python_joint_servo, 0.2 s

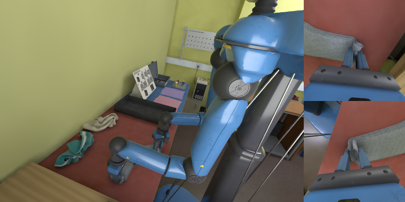R joints -36 -17 114 0 -93 87, 293 -57 14, 6 5 -100, 77 64 8, 29. L joints 5 -4 102 4 -98 -3, 414 229 15, 1 -7 -100, -3 100 -7, 15. Torso joints 728. Base. Camera 182 674 704, 23 -86 -45, -94 -32 14
right.servo_j([-0.636, -0.293, 1.988, 0.007, -1.621, 1.516])
right.gripper.move(0.029)
left.servo_j([0.090, -0.063, 1.778, 0.073, -1.712, -0.047])
left.gripper.move(0.015)
torso.move(0.728)
base.move(0.000, 0.000, 0.000)

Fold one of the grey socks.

right.servo_j([-0.635, -0.274, 1.965, 0.006, -1.618, 1.515])
right.gripper.move(0.000)
left.servo_j([0.066, -0.063, 1.769, 0.068, -1.703, -0.024])
left.gripper.move(0.008)
